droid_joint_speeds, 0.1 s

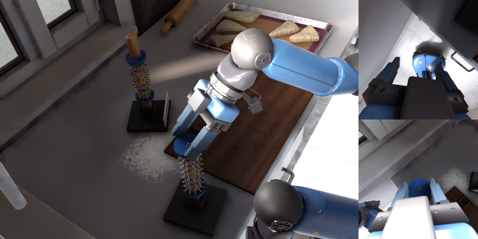R joints -28 34 92 3 -85 -4, 659 104 266, 56 36 -74, 54 -84 0, 56. L joints 6 11 104 0 -115 -6, 488 257 82, 0 0 -100, 0 -100 0, 94. Torso joints 789. Base. Camera 550 561 818, 17 -67 -72, -98 -14 -10

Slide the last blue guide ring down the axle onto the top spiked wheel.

[0.00, -0.04, 0.00, 0.00, 0.04, 0.00, 0.51, 0.00, 0.00, 0.00, 0.00, 0.00, 0.00, 0.00, 0.000, 0.000, 0.000, 0.00]
